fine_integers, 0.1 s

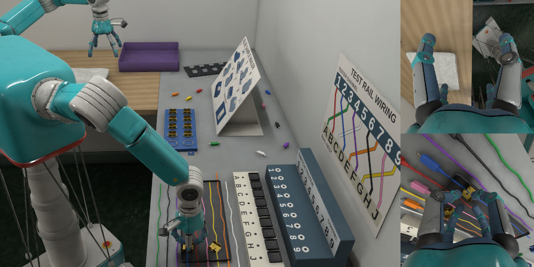R 102 -705 39, 0 0 -100, 75 67 0, 32, tips 0 -23 123, 17 0 123, 0 23 123, -17 0 123. L 410 87 276, 0 0 -100, 0 -100 0, 126, tips 0 73 123, 73 0 123, 0 -73 123, -73 0 123. Base. Camera -362 -1169 870, 60 55 -58, 69 -73 2
10207,-70524,3855,-12815,-28675,-43,3196,0,-2263,12281,1680,0,12325,0,2274,12288,-1688,0,12324,40971,8747,27594,-31414,-3,23,12610,0,7273,12312,7278,0,12309,0,-7278,12309,-7280,0,12308,0,0,0

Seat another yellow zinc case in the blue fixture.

10161,-70509,3443,-12814,-28676,-43,3230,0,-2270,12280,1503,0,12325,0,2268,12264,-1511,0,12324,40966,8750,27597,-31416,-4,14,12610,0,7273,12311,7278,0,12309,0,-7278,12309,-7280,0,12308,-3,-10,1
